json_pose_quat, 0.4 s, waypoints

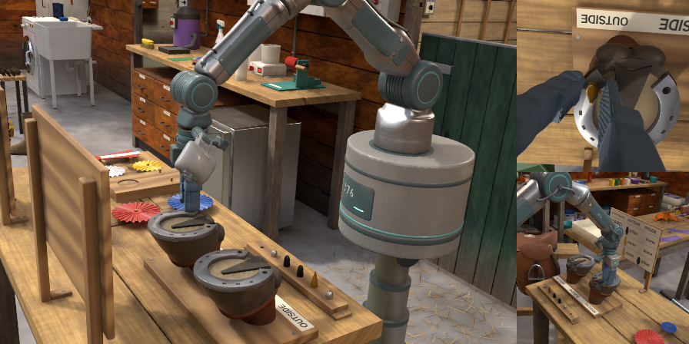R 659 105 139, 0 -1 -100, 7 100 -1, 22. Base. Camera 1004 1180 622, -40 -85 -34, -91 40 5
{"arm": {"position": [0.659, 0.105, 0.139], "rotation": [0.001, 0.036, 0.999, -0.004], "gripper": 0.022}, "base": [0.000, 0.000, 0.000]}

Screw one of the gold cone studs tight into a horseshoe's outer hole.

{"arm": {"position": [0.650, 0.102, 0.138], "rotation": [0.000, -0.409, 0.912, -0.005]}}
